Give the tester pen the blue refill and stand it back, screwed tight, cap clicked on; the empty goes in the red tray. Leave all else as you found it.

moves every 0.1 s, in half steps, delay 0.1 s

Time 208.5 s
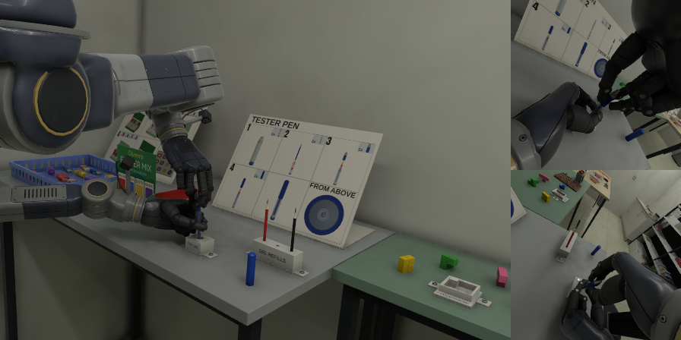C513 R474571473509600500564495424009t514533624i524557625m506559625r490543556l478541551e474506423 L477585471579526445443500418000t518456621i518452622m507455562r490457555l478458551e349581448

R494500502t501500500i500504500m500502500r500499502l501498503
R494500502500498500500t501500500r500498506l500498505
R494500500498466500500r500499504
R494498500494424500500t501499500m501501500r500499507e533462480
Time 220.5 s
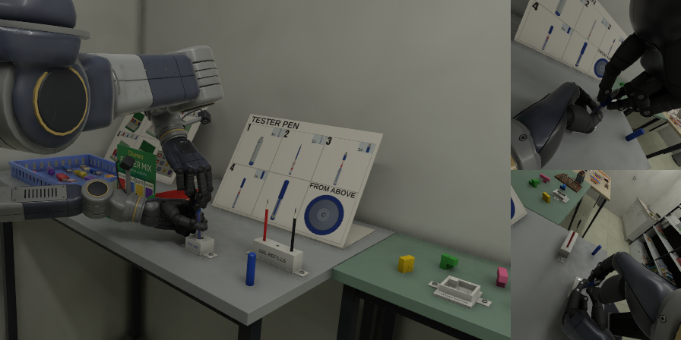C513 R474572473510600501564495424005t514536624i524555625m506557626r490542556l478542551e473507424 L477585471579526445443500418000t518456621i518451622m507455562r490457555l478458551e349581448

Rt501496500i500505500m500505500r500500501l500500501
Rt500497500i500505500m500505499r500500503l500499504
Rm500503499r500499503l501497504
Rr500498507l500499504
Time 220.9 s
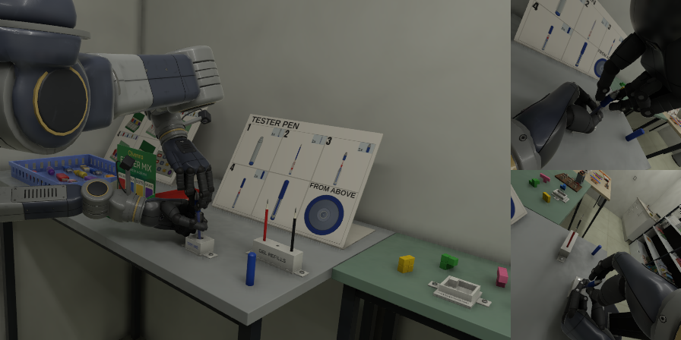C513 R474571473509600501564495424014t515532624i524561625m506562625r490542558l478541553e473507424 L477585471579526445443500418000t518456621i518451622m507455562r490457555l478458551e349581448

R494498500500498500500r500499505l500500503
Rm500499500l500500503
R496498500496468500500r500500502
R496498500492424500500r500500502l501500502
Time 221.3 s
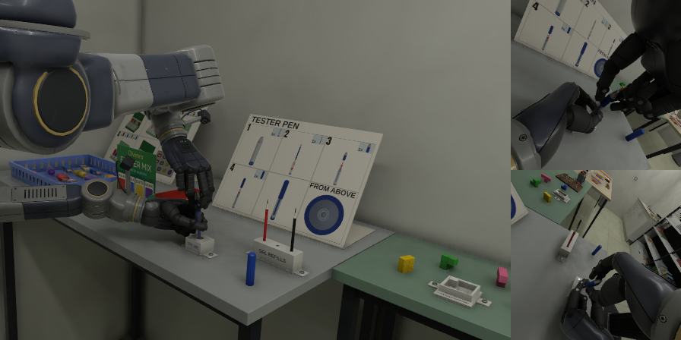C513 R474571473509600501567495426015t515532624i524562625m506562625r490541564l478540557e475506423 L477585471579526445443500418000t518456621i518451622m507455562r490457555l478458551e349581448

R496498498492398500500e548458471
R494500498492394498500r500500501l501500501
R494500498490394499500e552456457
R494498500490392499500
